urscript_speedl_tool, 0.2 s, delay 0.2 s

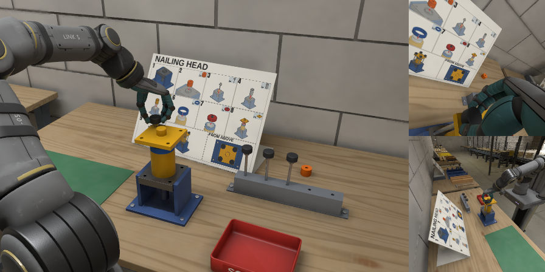R -115 383 806, -1 100 0, 93 1 37, 21, tips 14 22 104, 20 56 105, 5 56 105. Base. Camera 605, 0 47 88, 100 0 0

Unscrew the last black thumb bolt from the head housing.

speedl(in_tool([0.000, -0.002, 0.003, -0.01, 0.01, -1.78]), a=5)
rq_move(236)
set_thumb([0.000, 0.000, 0.000])
set_index([0.000, 0.000, 0.000])
set_middle([0.000, 0.000, 0.000])
set_base([0.000, 0.000, 0.00])
